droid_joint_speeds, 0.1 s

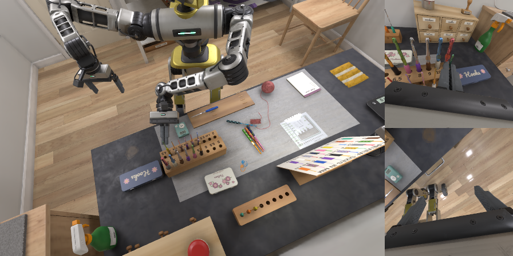R joints -7 112 19 123 -66 87 -143, 323 -336 254, 0 0 -100, 0 -100 0, 110. L joints 95 -5 -113 93 30 -87 115, 523 -83 166, 90 2 -43, 3 -100 0, 3. Torso joints 350. Base. Camera 822 113 835, -47 -12 -87, -6 99 -10

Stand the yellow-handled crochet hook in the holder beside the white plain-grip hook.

[-0.01, 0.01, 0.01, -0.01, 0.01, -0.01, 0.00, 0.00, 0.00, 0.00, 0.00, 0.00, 0.00, 0.01, 0.00, 1.00, -0.002, 0.000, 0.000, 0.00]
